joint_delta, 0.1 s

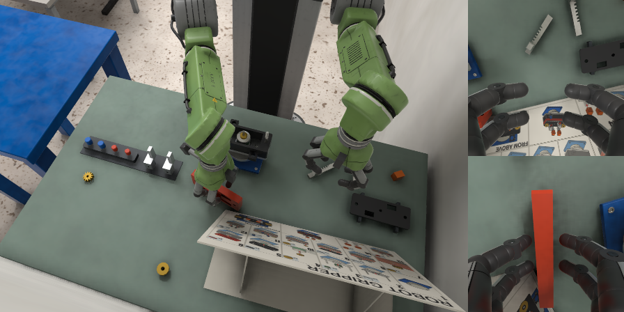R joints -25 16 23 55 142 114 3, 523 8 843, 0 0 -100, -96 27 0, 32, tips 18 -24 146, 18 24 147, -18 24 146, -18 -24 147. L joints 9 -29 79 55 131 133 17, 453 260 949, 0 0 -100, 25 97 0, 38, tips 18 27 131, 18 -27 130, -18 -27 131, -18 27 130. Torso joints 797. Base. Camera 819 149 1603, -46 -15 -88, -30 95 -1

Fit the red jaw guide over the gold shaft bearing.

R500497500503502496502479t500512500i500488500m500489500r500512500 L500499501500500500500501t500500500i500500500m500500500r500500500 B500500500
